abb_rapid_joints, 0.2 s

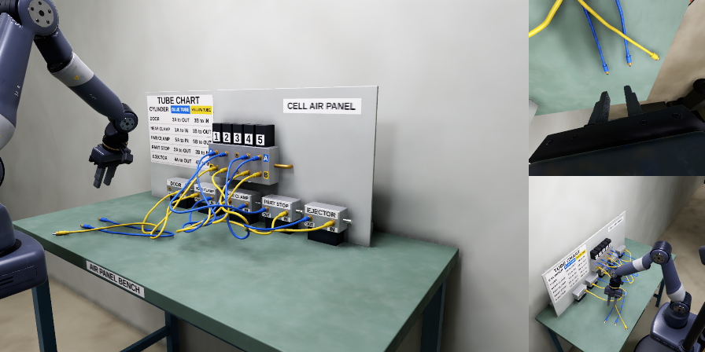R joints -10 33 96 33 57 -113, 444 171 141, -11 45 -89, -97 -23 0, 29. Torso joints 548. Base. Camera -160 -943 390, 77 61 -20, 62 -79 -1
MoveAbsJ [-9.9,32.8,96.4,32.9,57.5,-113.3], vmax, fine, tool0;
g_MoveTo 28.5;
Set_torso [547.9];
Set_base [0.0,0.0,0.0];

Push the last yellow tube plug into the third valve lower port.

MoveAbsJ [-12.0,33.6,97.3,30.1,61.2,-124.1], vmax, fine, tool0;
Set_base [0.1,0.0,0.0];
